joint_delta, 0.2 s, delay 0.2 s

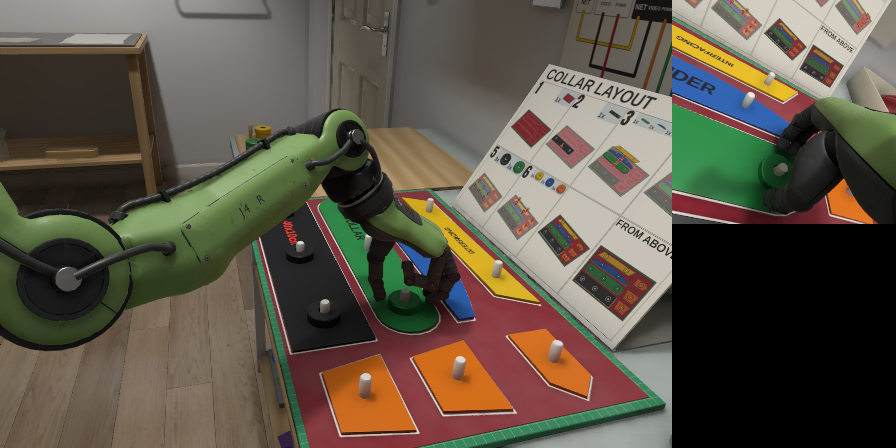R joints 24 29 77 -77 48, 572 -455 38, 0 0 -100, 59 -81 0, 49, tips 14 15 125, 23 78 126, 7 79 125, -10 40 65. Torso joints 712. Base. Camera 82 -661 397, 75 48 -45, 56 -83 3

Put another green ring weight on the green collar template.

R528481573422452501t500500500i500500500m500500500r500500500
